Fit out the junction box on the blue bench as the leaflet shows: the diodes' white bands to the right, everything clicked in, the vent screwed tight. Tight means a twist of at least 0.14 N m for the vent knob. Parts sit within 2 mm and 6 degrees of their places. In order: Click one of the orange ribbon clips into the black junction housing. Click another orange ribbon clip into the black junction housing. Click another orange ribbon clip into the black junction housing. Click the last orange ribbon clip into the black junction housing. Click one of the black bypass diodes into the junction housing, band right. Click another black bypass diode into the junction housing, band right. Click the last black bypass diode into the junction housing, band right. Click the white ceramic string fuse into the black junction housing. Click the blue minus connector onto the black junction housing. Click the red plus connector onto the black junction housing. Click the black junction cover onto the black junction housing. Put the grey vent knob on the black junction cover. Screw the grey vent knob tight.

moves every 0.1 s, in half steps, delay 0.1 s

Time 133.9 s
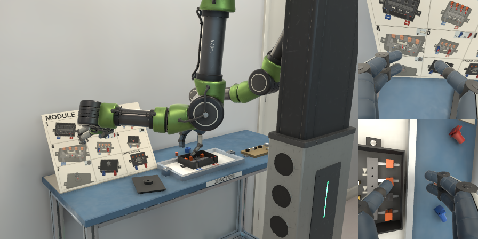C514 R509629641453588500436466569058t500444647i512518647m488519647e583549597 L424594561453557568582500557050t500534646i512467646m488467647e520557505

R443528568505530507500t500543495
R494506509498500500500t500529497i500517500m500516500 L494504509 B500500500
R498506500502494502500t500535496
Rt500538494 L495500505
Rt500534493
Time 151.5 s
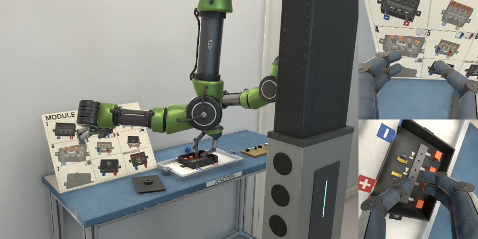C514 R526634632453587482416463540014t500484645i512514646m488515646e594554588 L423595562454558567582500557050t500534646i512467646m488467647e520557505

R500512498
R500514498m500499500
R500516498
R500518500
Rm500498501
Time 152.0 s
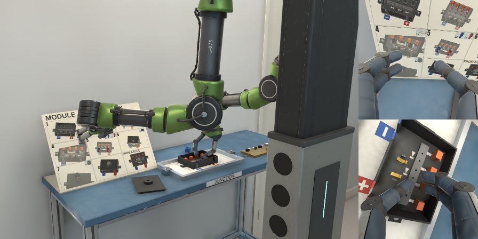C514 R525635632453586483416462540014t500484645i512514646m488516645e593554589 L423595562453558567582500557050t500534646i512467646m488467647e520557505

Rm500499502
Rm500499503
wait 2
R502502502500500500500m500500503
R496492507505500503500
R491496514511500506500m500500503
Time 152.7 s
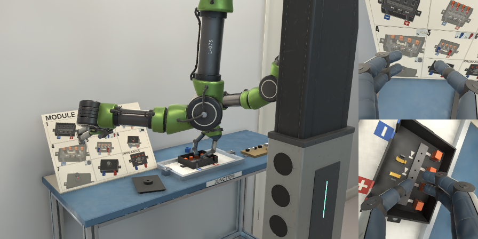C514 R525635632452586484417461539013t500484645i512514646m488514646e594554589 L423595562454558567582500557050t500534646i512467646m488467647e520557505

R488502520514500509500m500501502
R493508513511500508500m500500499
R499508504
hold
Rm500501499
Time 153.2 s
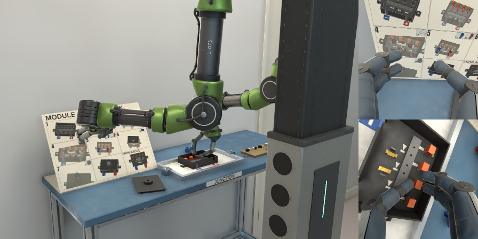C514 R523636635448585490419455536013t500484645i512514646m488514647e595554587 L423595562454558567582500557050t500534646i512467646m488467647e520557505

R500502500t500499501
hold
Rt500498501
Rt500503501i500497501m500497501
R502502500t500504500i500496500
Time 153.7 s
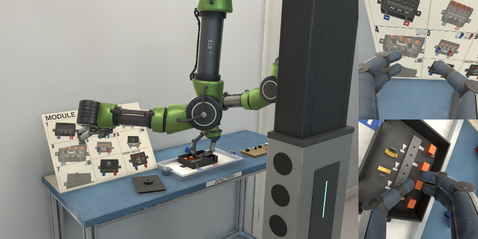C514 R523636635448585490419454536011t500485645i512514646m488514646e595554588 L423595562454558567582500557050t500534646i512467646m488467647e520557505

Rt500505500i500495500m500496500
R500500502t500505500i500494500m500499500
Rt500500499i500495500
R500500500i500495500
Rt500505498i500499499m500497499
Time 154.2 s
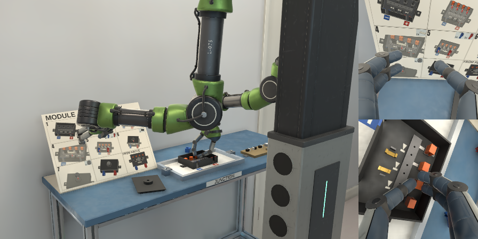C514 R523636635448585490419454536004t500488646i512507647m488511647e594554588 L423595562454558567582500557050t500534646i512467646m488467647e520557505

R500498500t500509497i500497498m500495498
R502496500t500511496i500496497m500493497
R500494500
R500492500t500509497
Rt500508497
R500494502
